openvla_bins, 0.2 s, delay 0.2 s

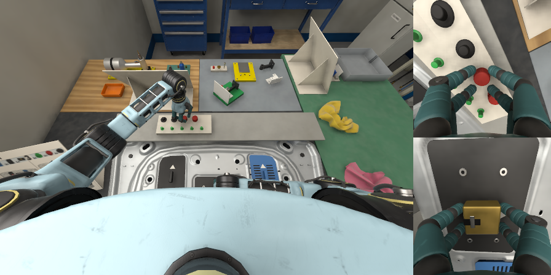R 57 242 586, -1 44 90, -1 -90 44, 52, tips 19 -34 131, 19 34 131, -19 34 131, -19 -34 131. L -116 -107 701, 0 44 90, 50 -78 38, 18, tips 19 17 131, 19 -17 131, -19 -17 131, -19 17 131. Base. Head 0 64. Camera 634, 0 -43 -90

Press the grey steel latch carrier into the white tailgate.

128 128 128 128 128 128 157 128 126 128 128 132 128 128 132 128 128 126 128 127 128 129 128 128 128 9 128 126 128 128 130 128 128 130 128 128 126 128 128 128 128 128 128
